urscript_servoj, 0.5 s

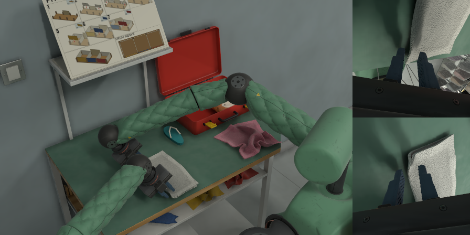R joints 107 -10 -114 68 -74 102 70, 783 220 834, 0 -52 -85, 1 -85 52, 24. L joints 98 70 -98 131 108 -61 57, 576 218 832, 0 -52 -85, 1 -85 52, 22. Torso joints 463. Camera -408 791 1978, 69 -43 -58, -55 -83 -3
servoj([1.8681, -0.1691, -1.9901, 1.1912, -1.2941, 1.7842, 1.2277]) # right
rq_move(199) # right
servoj([1.7120, 1.2185, -1.7184, 2.2825, 1.8825, -1.0575, 0.9882]) # left
rq_move(203) # left
set_torso([0.463])

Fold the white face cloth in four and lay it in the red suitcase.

servoj([1.8995, -0.1134, -1.9070, 1.2297, -1.2392, 1.7055, 1.4086]) # right
rq_move(179) # right
servoj([1.8065, 1.2387, -1.6775, 2.2651, 1.8882, -1.2995, 1.0152]) # left
rq_move(189) # left
